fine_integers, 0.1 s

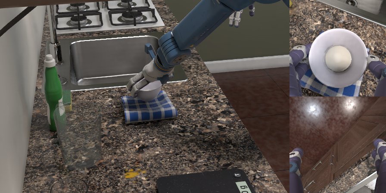R 660 -224 136, 0 0 -100, 0 100 0, 126, tips 0 -75 146, 12 74 147, -12 74 147. L 684 365 77, 60 -24 -76, -39 -92 -1, 80, tips 0 51 145, 12 -48 146, -12 -44 147. Camera -115 1414 733, 54 -70 -46, -80 -60 -3
66010,-22437,13566,-21,-31400,32,12610,0,-7488,14559,1151,7362,14675,-1151,7362,14675,68447,36512,7718,27788,-5615,10215,8029,0,5141,14516,1151,-4811,14649,-1151,-4386,14676

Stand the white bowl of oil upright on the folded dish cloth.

66045,-22461,13549,-19,-31418,31,12610,0,-7487,14560,1151,7360,14675,-1152,7360,14675,68439,36516,7042,27788,-5607,10193,6515,0,4332,14517,1152,-3762,14625,-1152,-3506,14633
